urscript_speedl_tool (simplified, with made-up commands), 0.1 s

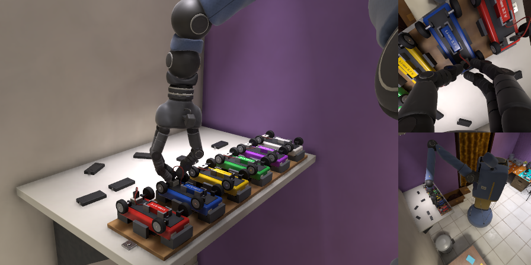R -49 348 766, -6 99 -9, -95 -9 -31, 6, tips 0 -14 175, 15 21 179, -15 8 175. Base. Camera 1231, 1 31 95, 100 -3 0

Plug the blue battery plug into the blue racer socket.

speedl(in_tool([0.000, 0.019, -0.011, -0.05, 0.04, 0.04]), a=5)
rq_move(240)
set_thumb([0.000, -0.013, 0.010])
set_index([0.000, -0.010, 0.001])
set_middle([0.000, 0.028, 0.009])
set_base([0.000, 0.000, 0.00])
